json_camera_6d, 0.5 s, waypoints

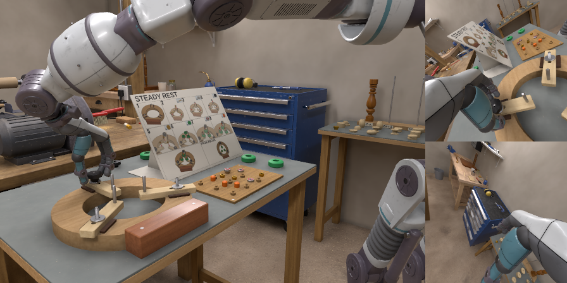R 532 -561 1422, 0 97 24, -5 -24 97, 119, tips 21 -14 152, 30 130 154, 6 130 155. L -315 85 884, 1 97 23, -41 21 -88, 50, tips 21 -23 153, 34 -94 155, 9 -93 155. Base. Camera 373, 0 -97 -24
{"right": {"position": [0.532, -0.561, 1.422], "rotation": [-0.999, 0.015, -0.050, -0.052, -0.242, 0.969], "gripper": 0.119, "thumb": [0.021, -0.014, 0.152], "index": [0.030, 0.130, 0.154], "middle": [0.006, 0.130, 0.155]}, "left": {"position": [-0.315, 0.085, 0.884], "rotation": [0.910, 0.090, -0.404, -0.414, 0.215, -0.885], "gripper": 0.050, "thumb": [0.021, -0.023, 0.153], "index": [0.034, -0.094, 0.155], "middle": [0.009, -0.093, 0.155]}, "base": [0.000, 0.000, 0.000]}

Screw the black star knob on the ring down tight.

{"right": {"position": [0.532, -0.561, 1.422], "rotation": [-0.999, 0.016, -0.050, -0.052, -0.243, 0.969], "gripper": 0.119, "thumb": [0.021, -0.014, 0.152], "index": [0.030, 0.130, 0.154], "middle": [0.006, 0.130, 0.155]}, "left": {"position": [-0.315, 0.083, 0.885], "rotation": [0.824, -0.139, 0.550, 0.567, 0.197, -0.800], "gripper": 0.050, "thumb": [0.021, -0.022, 0.153], "index": [0.033, -0.094, 0.155], "middle": [0.009, -0.093, 0.154]}, "base": [0.000, 0.000, 0.000]}
